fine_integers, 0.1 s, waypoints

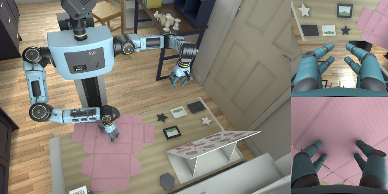R 385 34 29, 0 0 -100, 88 48 0, 78, tips 19 -48 132, 19 46 132, -19 46 132, -19 -40 132. L 365 447 333, 0 0 -100, 0 -100 0, 26, tips 19 21 131, 19 -21 131, -19 -21 131, -19 21 131. Base. Camera 934 -27 1051, -57 29 -77, 36 93 8
38465,3361,2944,16047,26980,-8,7757,1850,-4795,13201,1857,4582,13196,-1857,4560,13194,-1857,-4041,13163,36474,44651,33342,31389,14,-53,2568,1857,2128,13110,1857,-2060,13104,-1857,-2060,13104,-1857,2056,13104,0,0,0

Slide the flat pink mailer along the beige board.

37957,1162,2284,20501,23770,3,8648,1850,-5205,13114,1857,5143,13145,-1857,5063,13151,-1857,-5093,13163,36457,44648,33356,31405,6,-27,2614,1857,2151,13116,1857,-2085,13102,-1857,-2084,13102,-1857,2080,13102,-19,17,7
